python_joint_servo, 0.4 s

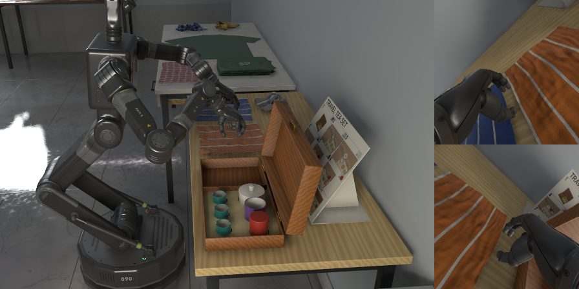R joints 45 44 -42 122 34 -90 48, 473 -190 88, 1 0 -100, 100 6 1, 43, tips 15 18 124, 24 77 125, 6 76 125, -10 40 66, -22 39 59. L joints 75 34 -83 116 37 -85 77, 477 75 73, 1 0 -100, -100 6 -1, 45, tips 15 -17 124, 24 -77 125, 6 -77 125, -10 -40 66, -21 -39 59. Torso joints 250. Base. Camera 316 -1826 870, 5 89 -45, 100 -7 -1
right.servo_j([0.780, 0.761, -0.729, 2.133, 0.600, -1.569, 0.841])
right.gripper.move(0.043)
right.move_thumb(0.015, 0.018, 0.124)
right.move_index(0.024, 0.077, 0.125)
right.move_middle(0.006, 0.076, 0.125)
right.move_ring(-0.010, 0.040, 0.066)
right.move_little(-0.022, 0.039, 0.059)
left.servo_j([1.305, 0.596, -1.441, 2.023, 0.642, -1.481, 1.350])
left.gripper.move(0.045)
left.move_thumb(0.015, -0.017, 0.124)
left.move_index(0.024, -0.077, 0.125)
left.move_middle(0.006, -0.077, 0.125)
left.move_ring(-0.010, -0.040, 0.066)
left.move_little(-0.021, -0.039, 0.059)
torso.move(0.250)
base.move(0.000, 0.000, 0.000)

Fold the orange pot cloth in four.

right.servo_j([0.731, 0.672, -0.803, 2.049, 0.432, -1.534, 0.922])
right.move_thumb(0.015, 0.017, 0.124)
right.move_index(0.024, 0.076, 0.125)
right.move_ring(-0.010, 0.040, 0.067)
right.move_little(-0.021, 0.039, 0.060)
left.servo_j([1.245, 0.516, -1.475, 1.942, 0.552, -1.478, 1.408])
left.gripper.move(0.044)
left.move_index(0.024, -0.076, 0.125)
left.move_middle(0.006, -0.078, 0.125)
